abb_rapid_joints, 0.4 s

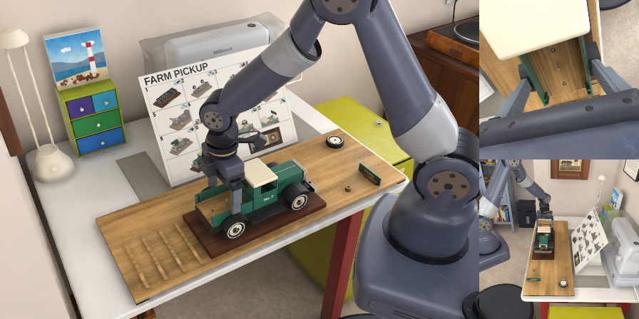R joints -4 42 94 0 44 130, 490 29 118, 0 0 -100, -81 59 0, 96. Torso joints 534. Camera 149 732 822, 31 -73 -61, -92 -39 0
MoveAbsJ [-3.7,41.8,94.4,0.0,44.0,129.8], vmax, fine, tool0;
g_MoveTo 96.5;
Set_torso [533.9];

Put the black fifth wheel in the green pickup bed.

MoveAbsJ [-0.2,33.6,95.0,-0.1,51.6,123.5], vmax, fine, tool0;
g_MoveTo 67.5;
